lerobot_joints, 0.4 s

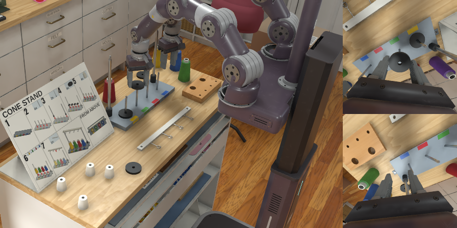R joints -9 39 33 74 0 33 28, 501 -122 127, 1 0 -100, 32 95 0, 44. L joints -14 50 24 67 0 38 -25, 529 71 115, 1 0 -100, 64 76 1, 56. Torso joints 875. Base. Camera -371 1495 1188, 37 -72 -59, -85 -51 9
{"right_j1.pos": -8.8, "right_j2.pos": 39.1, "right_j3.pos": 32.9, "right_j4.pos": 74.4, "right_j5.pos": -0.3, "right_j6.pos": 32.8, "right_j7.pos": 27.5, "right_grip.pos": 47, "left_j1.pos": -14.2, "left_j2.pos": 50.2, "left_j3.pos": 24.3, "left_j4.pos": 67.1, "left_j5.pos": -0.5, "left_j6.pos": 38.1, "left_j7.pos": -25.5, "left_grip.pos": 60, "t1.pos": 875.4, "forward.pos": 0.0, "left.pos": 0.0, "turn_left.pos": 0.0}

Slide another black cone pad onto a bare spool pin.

{"right_j1.pos": -8.8, "right_j2.pos": 39.1, "right_j3.pos": 32.9, "right_j4.pos": 74.4, "right_j5.pos": -0.3, "right_j6.pos": 32.8, "right_j7.pos": 27.5, "right_grip.pos": 47, "left_j1.pos": -14.3, "left_j2.pos": 51.9, "left_j3.pos": 24.6, "left_j4.pos": 66.2, "left_j5.pos": -0.5, "left_j6.pos": 36.8, "left_j7.pos": -25.4, "left_grip.pos": 53, "t1.pos": 875.4, "forward.pos": -0.1, "left.pos": 0.2, "turn_left.pos": 0.0}
